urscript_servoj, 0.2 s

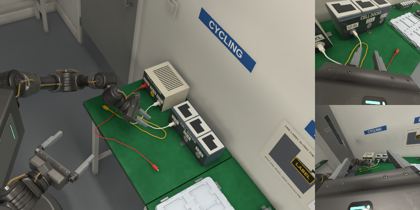R joints 110 48 -44 142 -56 -9 -31, 394 -83 553, 52 85 -7, 85 -52 -4, 110. L joints 27 42 -8 111 -62 -46 -99, 629 355 103, 81 -15 -56, -18 -98 0, 34. Torso joints 678. Base. Camera 529 -609 1486, 8 61 -79, 99 5 14
servoj([1.9271, 0.8439, -0.7762, 2.4703, -0.9819, -0.1556, -0.5404]) # right
rq_move(0) # right
servoj([0.4793, 0.7251, -0.1438, 1.9351, -1.0889, -0.8035, -1.7223]) # left
rq_move(177) # left
set_torso([0.678])
set_base([0.000, 0.000, 0.0000])

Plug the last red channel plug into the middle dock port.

servoj([1.9261, 0.8442, -0.7759, 2.4700, -0.9812, -0.1554, -0.5416]) # right
servoj([0.5447, 0.6490, -0.2146, 1.8663, -1.0888, -0.7169, -1.8472]) # left
set_base([0.000, 0.000, -0.0001])
